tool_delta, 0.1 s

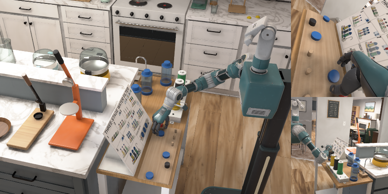R 110 1280 1385, -1 100 0, -72 -1 -69, 63, tips 15 8 125, 24 86 125, 7 85 125, -10 40 66, -22 39 60. Base. Camera 2185, 1 60 80, 100 -2 0

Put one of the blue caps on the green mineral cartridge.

R500500503500500500498t500502500i500498500m500498500r500500500l500500500 B500500500
